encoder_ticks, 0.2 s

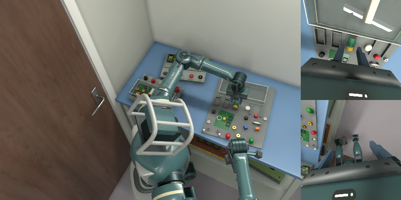R joints 116 38 -87 119 -62 97 -97, 334 -113 1103, 0 0 -100, 0 -100 0, 110. L joints 96 56 -104 94 -87 81 -84, 486 314 913, 0 0 -100, 86 -51 0, 37. Torso joints 377. Base. Camera 93 -585 2477, -4 55 -84, 98 -15 -15
3371,2484,1062,3398,1340,3149,942,110,3138,2690,870,3118,1054,2971,1098,37,377,0,0,2048

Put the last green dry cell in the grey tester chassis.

3371,2484,1062,3398,1340,3149,942,110,3114,2687,864,3112,1040,2946,1097,37,377,0,0,2048
